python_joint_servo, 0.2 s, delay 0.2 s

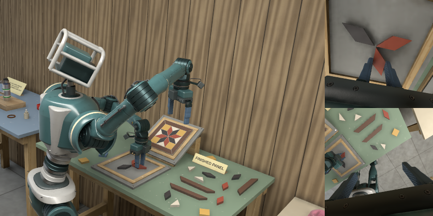R joints -16 135 40 97 -45 98 -147, 382 -292 401, 0 0 -100, 0 -100 0, 110. L joints 76 18 -91 103 -105 87 16, 387 11 35, 0 0 -100, 93 36 0, 29. Torso joints 422. Base. Camera -456 -1486 923, 51 80 -32, 86 -51 8
right.servo_j([-0.275, 2.353, 0.695, 1.697, -0.783, 1.712, -2.567])
right.gripper.move(0.110)
left.servo_j([1.320, 0.318, -1.595, 1.790, -1.825, 1.526, 0.279])
left.gripper.move(0.029)
torso.move(0.422)
base.move(0.000, 0.000, 0.000)

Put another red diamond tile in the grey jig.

left.servo_j([1.319, 0.318, -1.596, 1.789, -1.827, 1.524, 0.278])
left.gripper.move(0.044)
